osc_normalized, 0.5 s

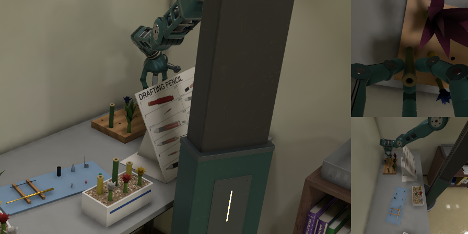R 594 -91 100, 0 0 -100, -16 99 0, 17, tips 0 -17 152, 15 9 152, -14 8 152. Base. Camera -1278 756 988, 80 -41 -43, -41 -91 10

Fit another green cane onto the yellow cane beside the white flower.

[0.000, 0.000, 0.000, 0.000, 0.000, 0.000, 1.00, 0.000, 0.048, -0.022, -0.064, -0.039, -0.033, 0.064, -0.034, -0.038, 0.000, 0.000, 0.000]
